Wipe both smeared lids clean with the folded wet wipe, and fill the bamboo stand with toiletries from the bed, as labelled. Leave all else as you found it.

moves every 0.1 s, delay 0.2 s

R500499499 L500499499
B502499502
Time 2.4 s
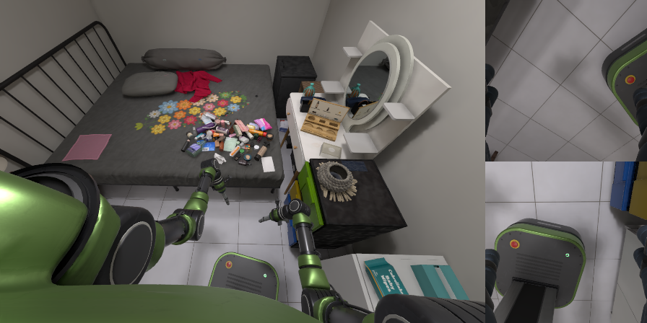C555 R542737317497600508600502505126t500425646i512574647m488574647e555656231 L467737358501600505553503415126t500575645i512426647m488426647e450651290

B508498509
B516497518
B523495527
B530493535
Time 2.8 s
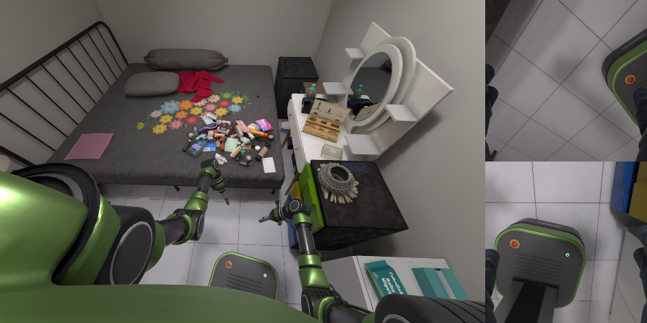C555 R543736318498600508600502505126t500425646i512574647m488574647e555656233 L467737359501600505553504415126t500575645i512426647m488426647e451651292

B538492543
B544492550
B548491556
B552490560
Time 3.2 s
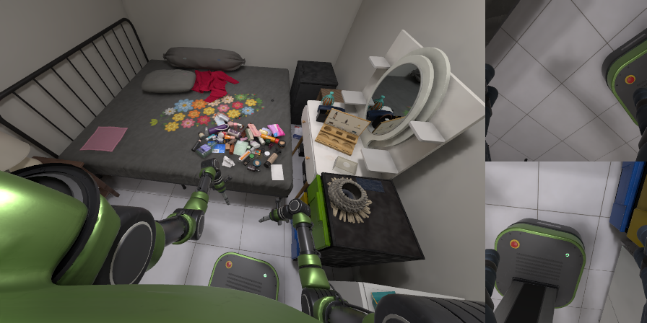C555 R542736318497600508600502505126t500425646i512574647m488574647e555656232 L467737359501600505553503415126t500575645i512426647m488426647e450651291

B556490564
B559490567
B560489569
B560489569
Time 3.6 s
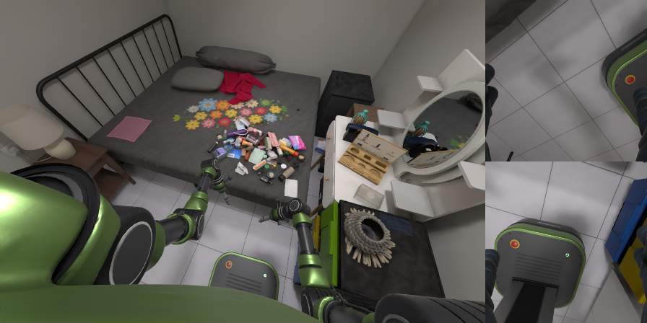C555 R542736318497600508600502505126t500425646i512574647m488574647e554656232 L467737359501600505553503415126t500575645i512426647m488426647e450651291

B559490568
B557490566
B554490563
B551490559
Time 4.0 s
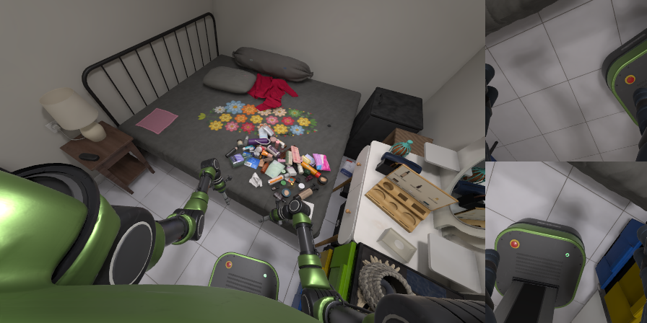C555 R542737317497600508600502505126t500425646i512574647m488574647e554656231 L467737358501600505553503415126t500575645i512426647m488426647e450651290

B546491554
B541492547
B534493539
B527494532
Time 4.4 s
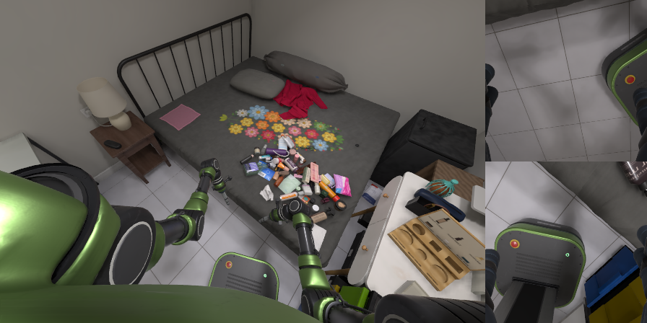C555 R542737316497600507600502505126t500425646i512574647m488574647e554656230 L467737358501600504553503415126t500575645i512426647m488426647e450651289

B520496524
B513497515
hold
hold
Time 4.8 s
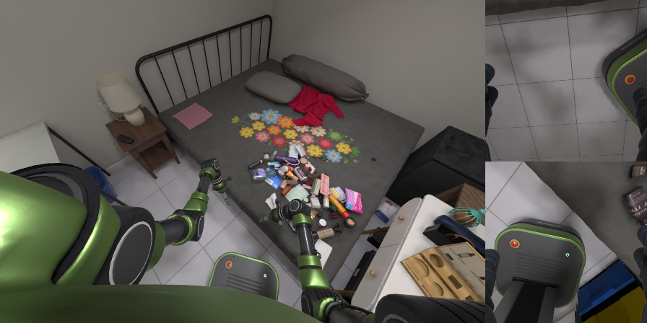C555 R542736316497600507600502505126t500425646i512574647m488574647e554656230 L467737358501600504553503415126t500575645i512426647m488426647e450651288

hold
R517494491502504502500 B501500501
R535490485504507504500
R554485476507511505500
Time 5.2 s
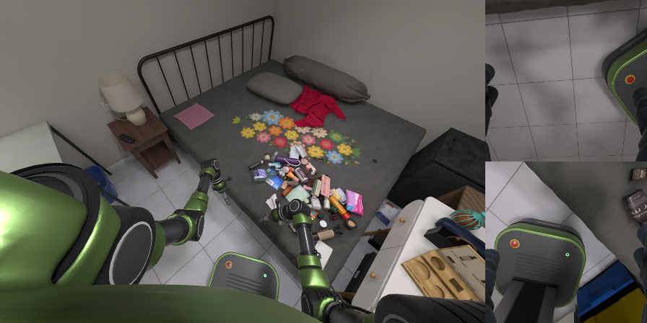C555 R543736317497600508600502505126t500425646i512574647m488574647e555656231 L467737359501600505553503415126t500575645i512426647m488426647e451651290

R563481469509514504500
R567478464510515503500
R566476462510516502500
R565476463510516500500
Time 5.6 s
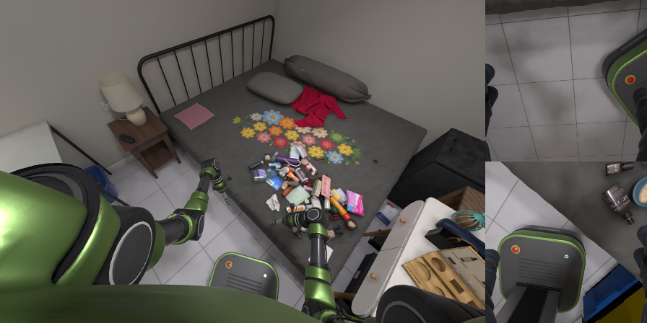C555 R562731308493598517599508491126t500425646i512574647m488574647e550655220 L467737358501600505553503415126t500575645i512426647m488426647e450651290

R563477464510516499500
R563477464511517497500
R562476462511518496500
R561475460512519494500
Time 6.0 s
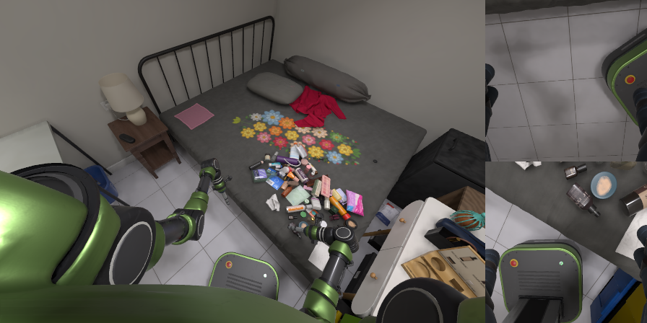C555 R583723297497595530596511475126t500425646i512574647m488574647e540654218 L467737359501600505553503415126t500575645i512426647m488426647e450651290

R560474458512520492500
R558473457513523488500
R553473457514525485500
R542476463511524483500
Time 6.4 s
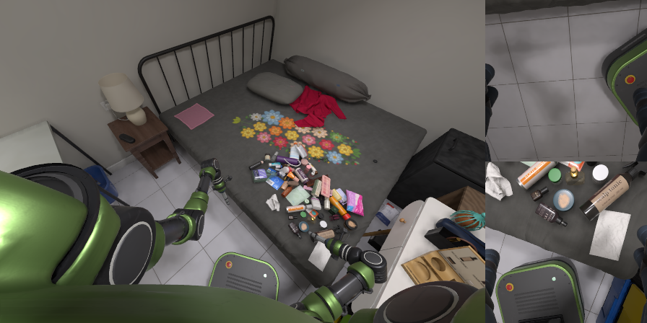C555 R602715285511590542589509456126t500425646i512574647m488574647e532653223 L467737359501600505553503415126t500575645i512426647m488426647e450651290

R530481471508521484500
R518488482505514489500
hold
R503497496501503497500
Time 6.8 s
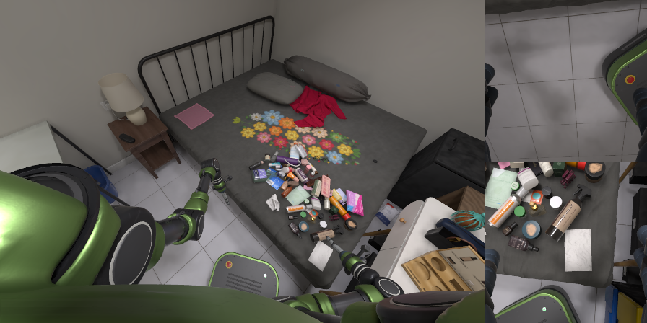C555 R614708275536581546578502437126t500425646i512574647m488574647e523650228 L467737359501600505553503415126t500575645i512426647m488426647e450651290

hold
hold
hold
R500501499 L500500499
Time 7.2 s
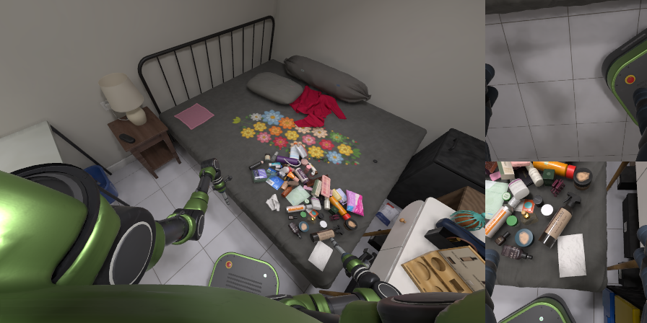C555 R615707274539580546576500435126t500425646i512574647m488574647e522650228 L467737359501600505553503415126t500575645i512426647m488426647e450651290

R500504499e500505500 L500504499e500504500
R500510499e501510500 L500509499e500510501
R500516499e500517500 L500515499e500516500
R500521499e500522500 L500521499e500522501
R500527499e501526500 L500526499e500525501
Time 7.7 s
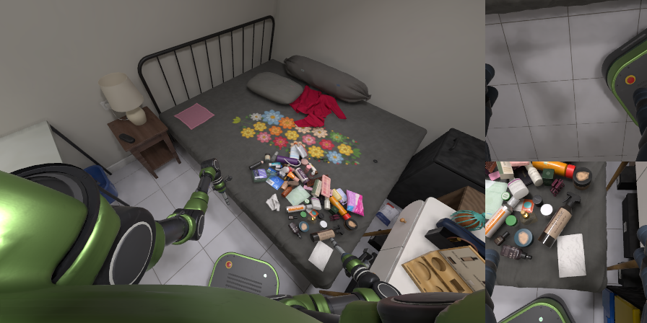C555 R615708274539580546576500435126t500425646i512574647m488574647e522651228 L467738358501600505553503415126t500575645i512426647m488426647e450651290

R500532499e501528500 L500532499e500526503
R500532499e501528500 L500532500e500527503
R500530499e501528500 L500530500e500527502
R500528499e500528499 L500528500e500527501
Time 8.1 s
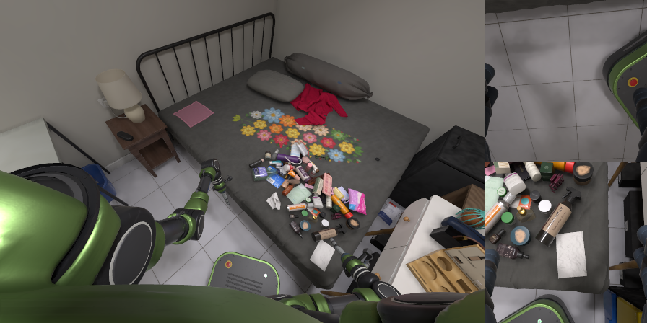C555 R615709274539580546576500435126t500425646i512574647m488574647e522651228 L467739358501600504553503415126t500575645i512426647m488426647e451652291

R500528499e500528499 L500527499e500528501
R500528499e500528499 L500528499e500528501
R500527499e500528499 L500527499e500528500
R500528500e500528499 L500528499e500528501
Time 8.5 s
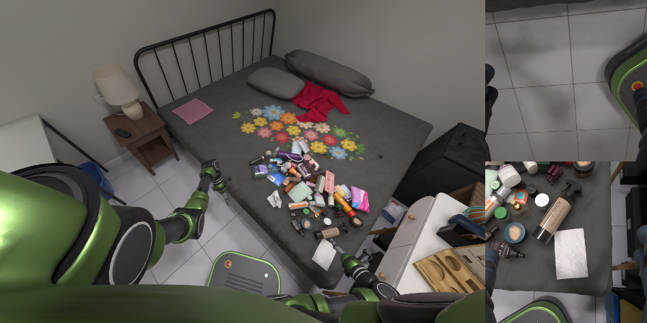C555 R615709274539580546576500435126t500425646i512574647m488574647e522651228 L467739359501600505553503415126t500575645i512426647m488426647e451651291

R500527500e500528499 L500526499e500528500
R500528499e500528499 L500527499e500528501
R500527499e500528500 L500526499e500528500
R500528499e500528500 L500527500e500528501
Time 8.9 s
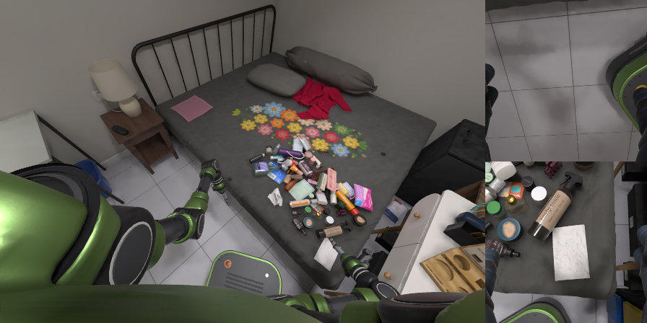C555 R615709274539580546576500435126t500425646i512574647m488574647e522651228 L467739358501600505553503415126t500575645i512426647m488426647e451652291

R500526499e500528500 L500526500e500528500
R500527499e500528500 L500527500e500528501
R500527499e500528500 L500527499e500528500
R500527499e500528499 L499527499e500528500
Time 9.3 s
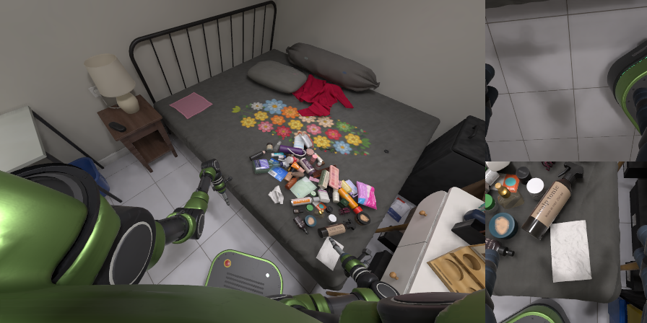C555 R615709274539580546576500435126t500425646i512574647m488574647e522651228 L467739359501600505553503415126t500575645i512426647m488426647e451652291

R500528499e500528499 L499527499e500528500
R500528500e500528499 L500527499e500528501
R500527500e500528499 L500527499e500528500
R500527500e500528499 L500527500e500528501
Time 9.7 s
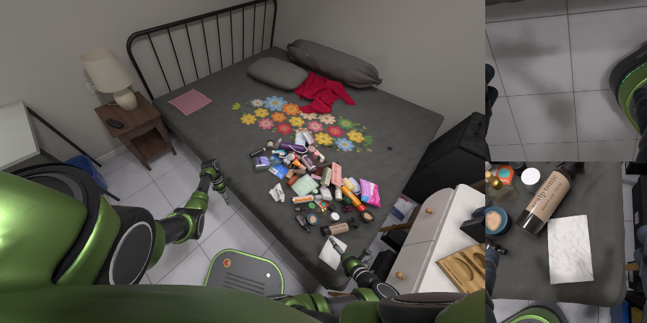C555 R615709274539580546576500435126t500425646i512574647m488574647e522651228 L467739358501600505553503415126t500575645i512426647m488426647e450652291

R500527499e500528500 L500527500e500528501
R500525499e500528500 L500525500e500528500
R500521499e499527500 L500521499e500529498
R500515499e499521500 L500515499e500522498
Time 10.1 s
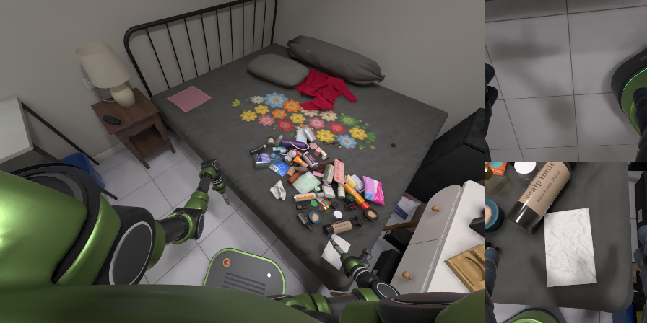C555 R615709274539580546576500435126t500425646i512574647m488574647e522651228 L467739359501600505553503415126t500575645i512426647m488426647e450652291

Re499513500 Le500514499
hold
hold
hold
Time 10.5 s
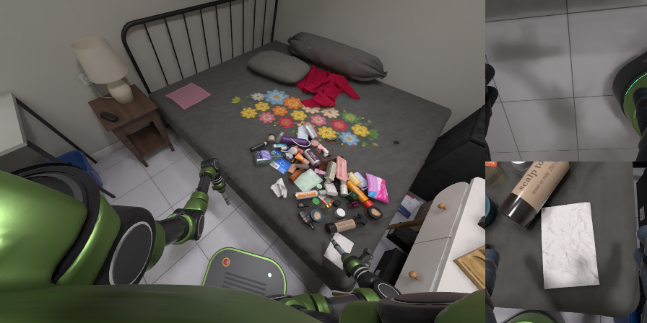C555 R615707274539580546576500435126t500425646i512574647m488574647e522650228 L467737359501600505553503415126t500575645i512426647m488426647e450651290

R502508503494500505500t500502500i500498500m500498500
R505514506488500510500t500511500i500489500m500489500
R508520509482500515500t500512500i500488500m500488500
R509523510479500518500t500511500i500489500m500489500
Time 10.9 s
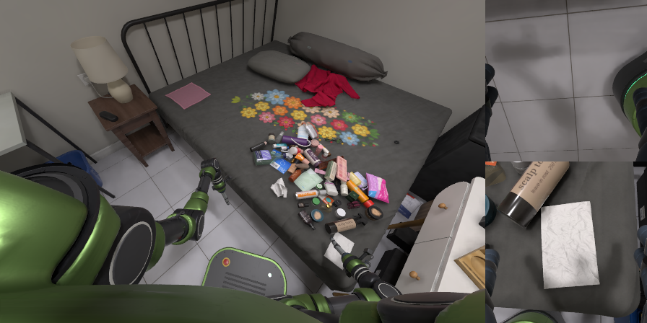C555 R615708274537582544576500435126t500426646i512572647m488572647e525651227 L467737359501600505553503415126t500575645i512426647m488426647e451651290

R509525510478500519500t500502500i500499500m500499500
R509526510477500519500t500515502i500489502m500489502
R509526510479500518500t500502500i500499500m500499500
R508526509481500516500t500516501i500488501m500488501
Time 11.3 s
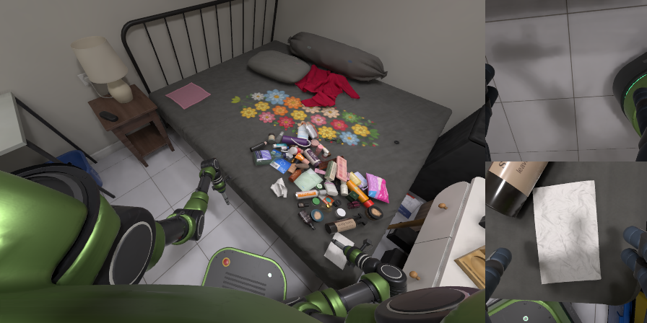C555 R618716277520595523576500435107t500437646i512562647m488562647e541655227 L467737359501600505553503415126t500575645i512426647m488426647e450651290

R506525507485500513500t500496498i500502498m500502498
R504524504490500509500t500507500i500495500m500495500
R502523502t500492499i500505499m500505499
R501521501
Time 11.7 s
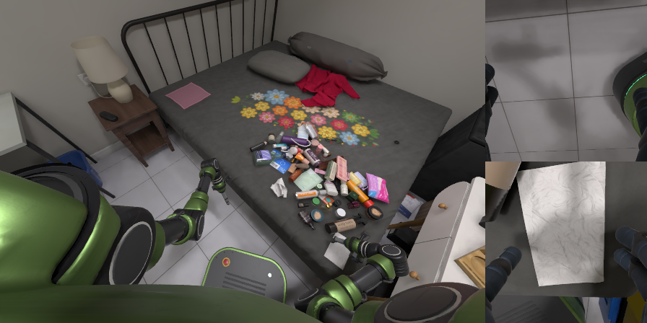C555 R620725279503600503576500435090t500447647i512554648m488554648e555656232 L467737358501600505553503415126t500575645i512426647m488426647e450651290

R500515500499500500500t500493499
Rt500497499
hold
hold
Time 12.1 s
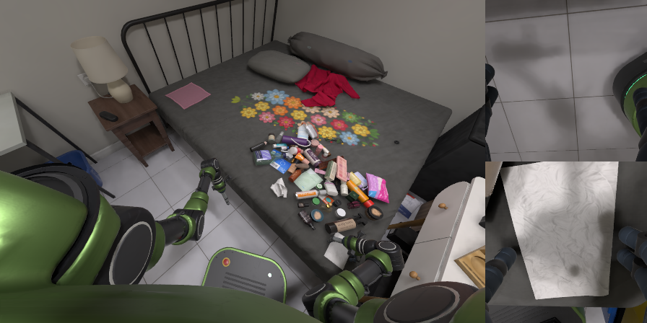C555 R620731280500600500576500435100t500441646i512558647m488558647e557656233 L467737358501600505553503415126t500575645i512426647m488426647e450651290

hold
Rt500505500i500496500m500496500
hold
Rt500505500
Rt500505500i500495500m500495500
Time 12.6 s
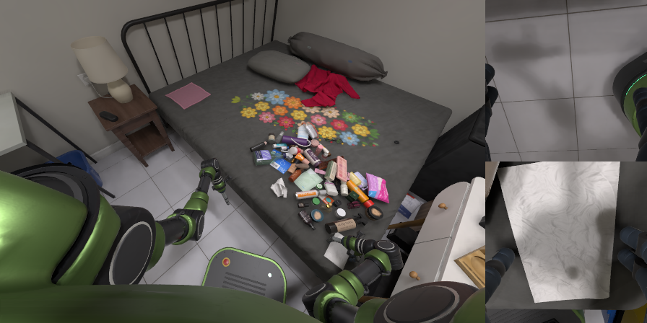C555 R620732280501600499576499435098t500442645i512557647m488557647e557656233 L467737358501600505553503415126t500575645i512426647m488426647e450651290

Rt500506500i500495500
Ri500495500m500495500
Rt500506500i500495500m500495500
Rt500506500i500495500m500495500
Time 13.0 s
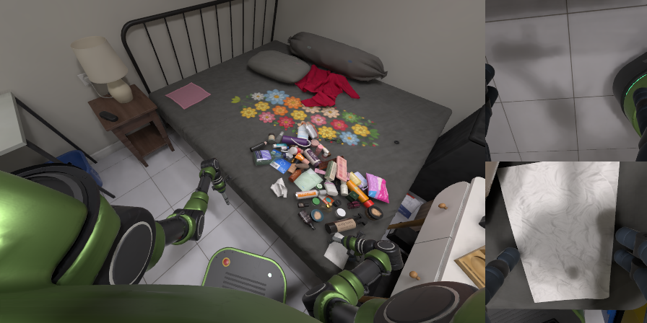C555 R620732280500600500576499435088t500448645i512553646m488553646e557656233 L467737358501600505553503415126t500575645i512426647m488426647e450651290

Rt500506500i500495500m500495500
Rt500506500i500494500m500494500
Rt500506500i500494500
Rt500506500i500494500m500494500
Rt500506500i500494500m500494500
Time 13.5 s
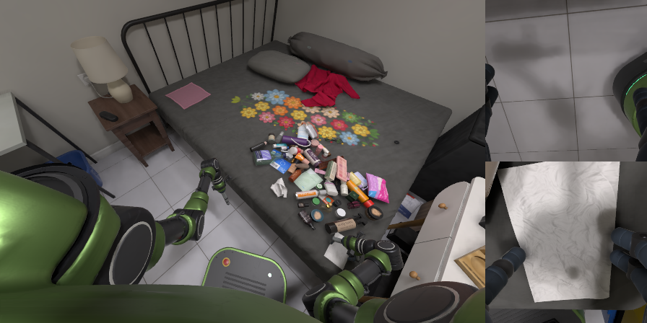C555 R620731280500600500576500435078t500453645i512548646m488549646e557656233 L467737358501600505553503415126t500575645i512426647m488426647e450651290

Rt500506500i500494500m500494500
Rt500506500i500494500m500494500
Ri500495500m500495500
Rt500505500i500495500m500495500
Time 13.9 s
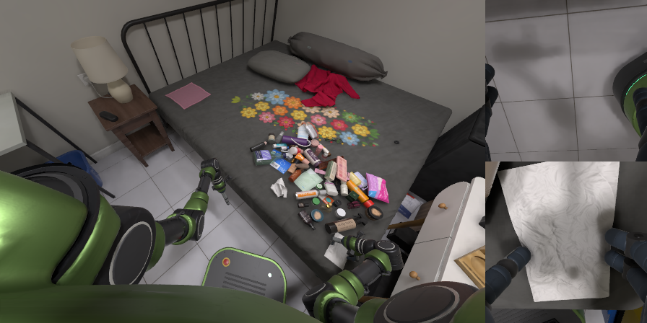C555 R620731280500600500576500435067t500458645i512543646m488543646e557656233 L467737358501600505553503415126t500575645i512426647m488426647e450651290

Rt500505501i500495501m500495501
Rt500505501i500495501m500495501
Rt500505500i500495500m500495500
Rt500505500i500495500m500495500
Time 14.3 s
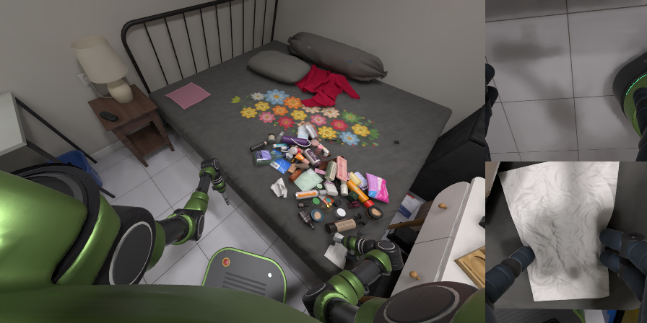C555 R620731280500600500576500435059t500462645i512538646m488539647e558656233 L467737358501600505553503415126t500575645i512426647m488426647e450651290

Rt500505500i500495500m500495500
Rt500505500i500495500m500495500
Rt500505500i500495500m500495500
Rt500505500i500495500m500495500
